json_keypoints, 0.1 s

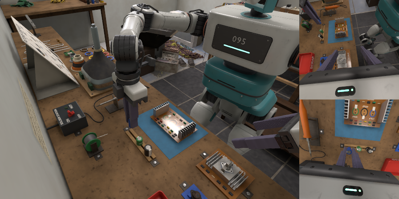R 570 -105 74, 0 0 -100, 16 99 0, 20. L 400 198 135, -7 -64 -77, -99 11 0, 94. Base. Camera 822 253 517, -53 -57 -63, -73 68 0
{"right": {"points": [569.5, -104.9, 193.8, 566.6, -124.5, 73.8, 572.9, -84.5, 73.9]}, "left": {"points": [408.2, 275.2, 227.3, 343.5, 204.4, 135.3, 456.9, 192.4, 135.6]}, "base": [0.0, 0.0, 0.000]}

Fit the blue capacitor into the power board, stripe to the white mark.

{"right": {"points": [546.4, -90.2, 212.5, 542.9, -99.1, 92.5, 550.5, -80.7, 92.6]}, "left": {"points": [408.0, 275.2, 227.0, 343.4, 204.5, 135.0, 456.7, 192.5, 135.2]}}
